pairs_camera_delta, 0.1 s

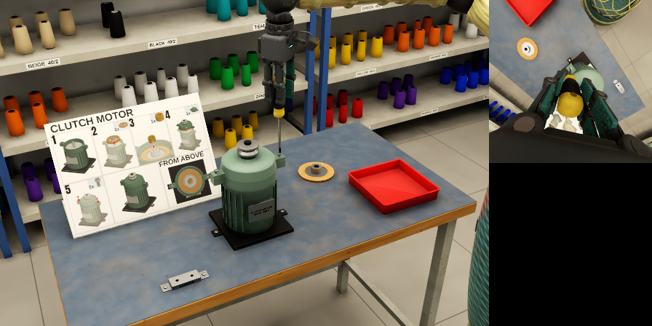R 82 -167 1287, 3 85 52, -53 46 -71, 31. Base. Camera 882, -3 -86 -52

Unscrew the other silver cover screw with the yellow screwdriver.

position x=+0 y=+5 z=+2 rotation rx=-0.5 ry=-0.1 rz=+0.0 grip=-31 | base forward=+0 left=+0 turn_left=+0.0
